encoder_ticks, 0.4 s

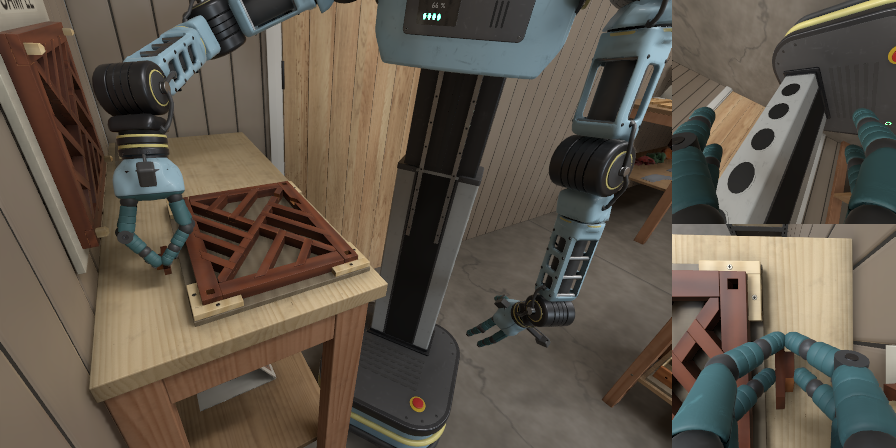R joints 43 56 -58 87 -106 59 -121, 538 -285 923, 27 26 -93, 80 -60 7, 0, tips 19 -5 131, 19 8 131, -19 16 131, -19 -15 131. L joints 4 9 -41 6 -108 47 -48, 26 232 562, -51 -32 -80, 84 -37 -39, 112, tips 19 66 131, 19 -66 131, -19 -66 131, -19 66 131. Torso joints 822. Base. Camera 780 83 1220, -78 -33 -52, -43 90 6
2536,2687,1385,3042,838,2714,675,0,19,-5,131,19,8,131,-19,16,131,-19,-15,131,2096,2147,1585,2118,821,2579,1496,112,19,66,131,19,-66,131,-19,-66,131,-19,66,131,822,0,0,2048

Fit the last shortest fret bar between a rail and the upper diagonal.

2508,2787,1426,3152,890,2768,1017,0,19,-3,130,19,5,129,-19,11,130,-19,-10,129,2096,2146,1585,2117,821,2579,1495,112,19,66,131,19,-66,131,-19,-66,131,-19,66,131,822,0,0,2048
